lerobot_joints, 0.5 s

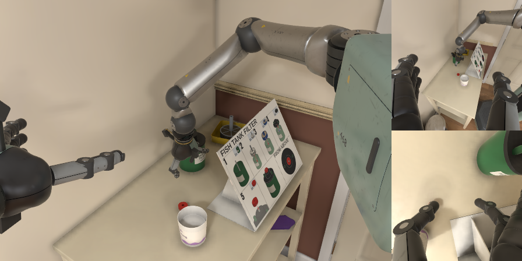R joints 84 61 -115 94 -65 -20 -111, 479 -476 951, 5 -27 -96, -59 -79 19, 63, tips 0 -41 145, 23 102 129, 0 40 147, -23 101 131. L joints 89 46 -66 82 -61 56 141, 579 86 1435, -15 -95 -29, -98 18 -7, 126, tips 0 76 145, 23 -74 147, 0 -74 147, -23 -74 147. Torso joints 920. Base. Camera 364 466 1713, 6 -84 -54, -100 -5 -3
{"right_j1.pos": 83.6, "right_j2.pos": 61.3, "right_j3.pos": -115.4, "right_j4.pos": 94.0, "right_j5.pos": -64.9, "right_j6.pos": -20.1, "right_j7.pos": -111.2, "right_grip.pos": 50, "right_thumb_x.pos": 0.0, "right_thumb_y.pos": -41.3, "right_thumb_z.pos": 144.6, "right_index_x.pos": 23.0, "right_index_y.pos": 102.5, "right_index_z.pos": 129.2, "right_middle_x.pos": 0.0, "right_middle_y.pos": 39.8, "right_middle_z.pos": 146.8, "right_ring_x.pos": -23.0, "right_ring_y.pos": 101.1, "right_ring_z.pos": 130.6, "left_j1.pos": 89.0, "left_j2.pos": 46.5, "left_j3.pos": -65.7, "left_j4.pos": 82.1, "left_j5.pos": -61.3, "left_j6.pos": 55.9, "left_j7.pos": 140.6, "left_grip.pos": 100, "left_thumb_x.pos": 0.0, "left_thumb_y.pos": 75.8, "left_thumb_z.pos": 144.9, "left_index_x.pos": 23.0, "left_index_y.pos": -74.1, "left_index_z.pos": 146.5, "left_middle_x.pos": 0.0, "left_middle_y.pos": -74.1, "left_middle_z.pos": 146.5, "left_ring_x.pos": -23.0, "left_ring_y.pos": -74.1, "left_ring_z.pos": 146.5, "t1.pos": 919.9, "forward.pos": 0.0, "left.pos": 0.0, "turn_left.pos": 0.0}

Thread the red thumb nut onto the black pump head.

{"right_j1.pos": 80.3, "right_j2.pos": 58.4, "right_j3.pos": -114.2, "right_j4.pos": 89.8, "right_j5.pos": -58.2, "right_j6.pos": -7.1, "right_j7.pos": -129.0, "right_grip.pos": 51, "right_thumb_x.pos": 0.0, "right_thumb_y.pos": -41.6, "right_thumb_z.pos": 144.6, "right_index_x.pos": 23.0, "right_index_y.pos": 102.3, "right_index_z.pos": 129.1, "right_middle_x.pos": 0.0, "right_middle_y.pos": 40.0, "right_middle_z.pos": 146.8, "right_ring_x.pos": -23.0, "right_ring_y.pos": 102.9, "right_ring_z.pos": 129.6, "left_j1.pos": 89.0, "left_j2.pos": 46.5, "left_j3.pos": -65.6, "left_j4.pos": 82.2, "left_j5.pos": -61.3, "left_j6.pos": 55.9, "left_j7.pos": 140.7, "left_grip.pos": 100, "left_thumb_x.pos": 0.0, "left_thumb_y.pos": 75.8, "left_thumb_z.pos": 144.9, "left_index_x.pos": 23.0, "left_index_y.pos": -74.1, "left_index_z.pos": 146.5, "left_middle_x.pos": 0.0, "left_middle_y.pos": -74.1, "left_middle_z.pos": 146.5, "left_ring_x.pos": -23.0, "left_ring_y.pos": -74.1, "left_ring_z.pos": 146.5, "t1.pos": 919.9, "forward.pos": -0.1, "left.pos": 0.0, "turn_left.pos": 0.0}
